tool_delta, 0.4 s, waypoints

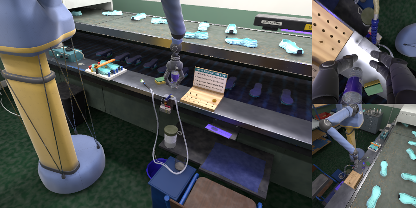R 131 701 1338, -1 100 0, -100 -1 -5, 33, tips 0 -29 177, 15 27 178, -15 27 178. Base. Camera 1562, 0 55 83, 100 -1 0

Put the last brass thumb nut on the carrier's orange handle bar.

R569394505501500496500t500500500i500501500m500500500 B500500500
